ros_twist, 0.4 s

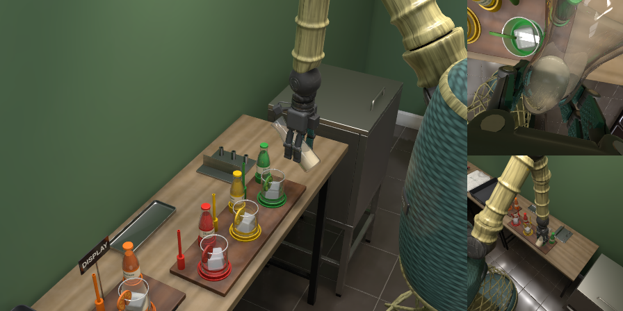R 398 -464 1023, 1 -2 -100, -50 -86 2, 57. Base. Camera 463 910 1946, 8 -82 -57, -100 -9 0

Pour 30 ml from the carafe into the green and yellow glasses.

twist: {linear: {x: -0.084, y: 0.165, z: -0.057}, angular: {x: 0.24, y: 0.35, z: 0.07}}
gripper: {position: 0.047}
cmd_vel: {linear: {x: 0.000, y: 0.000}, angular: {z: 0.000}}
